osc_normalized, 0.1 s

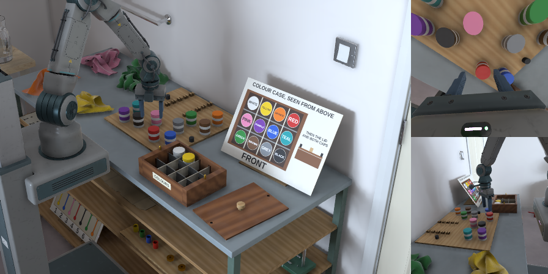R 454 9 895, 0 0 -100, 67 -74 0, 62. Base. Camera -776 -1735 2108, 56 64 -53, 76 -65 0

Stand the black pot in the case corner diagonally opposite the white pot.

[0.017, 0.144, 0.002, -0.001, -0.001, 0.021, -0.13, 0.000, 0.000, 0.000]
